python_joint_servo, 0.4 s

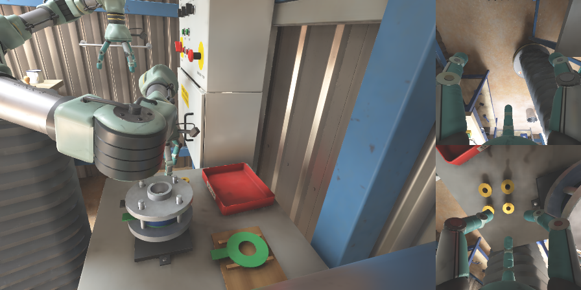R joints 70 48 -75 118 -142 119 4, 431 -222 107, 0 0 -100, -92 -40 0, 61, tips 0 -39 146, 33 20 146, -34 19 147. L joints 117 46 -96 109 -108 119 -54, 439 221 329, 0 0 -100, 21 -98 0, 142, tips 0 82 147, 71 -41 147, -71 -41 147. Torso joints 377. Base. Camera 235 -782 462, 51 74 -43, 84 -54 5
right.servo_j([1.227, 0.832, -1.301, 2.062, -2.482, 2.083, 0.069])
right.gripper.move(0.061)
right.move_thumb(0.000, -0.039, 0.146)
right.move_index(0.033, 0.020, 0.146)
right.move_middle(-0.034, 0.019, 0.147)
left.servo_j([2.039, 0.796, -1.668, 1.910, -1.890, 2.078, -0.943])
left.gripper.move(0.142)
left.move_thumb(0.000, 0.082, 0.147)
left.move_index(0.071, -0.041, 0.147)
left.move_middle(-0.071, -0.041, 0.147)
torso.move(0.377)
base.move(0.000, 0.000, 0.000)

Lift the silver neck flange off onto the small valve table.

right.servo_j([1.353, 0.886, -1.250, 2.106, -2.403, 2.213, 0.033])
right.move_index(0.034, 0.020, 0.146)
left.servo_j([2.037, 0.797, -1.667, 1.912, -1.891, 2.077, -0.941])
